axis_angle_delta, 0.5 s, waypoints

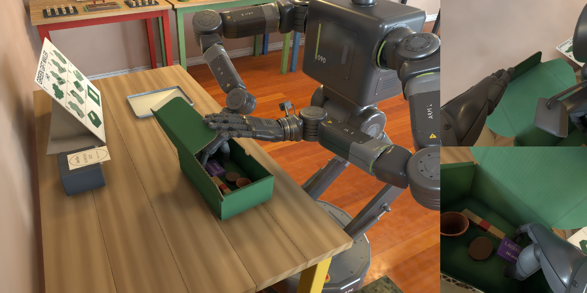R 456 -21 797, 1 0 -100, 100 9 1, 63, tips 15 8 124, 24 86 126, 6 85 125, -10 40 66, -22 39 59. L 472 101 962, 73 -20 -66, -65 11 -75, 31, tips 56 -104 74, 27 -144 95, 4 -156 99, -17 -150 91, -40 -123 85. Base. Camera 783 714 1463, -35 -73 -59, -90 43 -1

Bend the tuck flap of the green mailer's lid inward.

right position: -0.1 -0.1 -0.9; rotation: -0.32 0.92 -0.21 0.5; gripper: 6.3; thumb: 0.2 0.2 0.0; index: 0.0 0.0 0.0; middle: 0.0 0.4 0.1; ring: 0.0 0.0 0.0; little: 0.0 0.0 0.0
left position: 0.7 1.0 -3.0; rotation: -0.21 -0.98 -0.01 6.6; gripper: 2.9; thumb: 0.0 0.0 0.0; index: 0.0 0.2 0.2; middle: 0.0 0.2 0.3; ring: -0.1 1.0 1.2; little: 0.0 0.0 0.0
base: 0.0 0.0 0.0
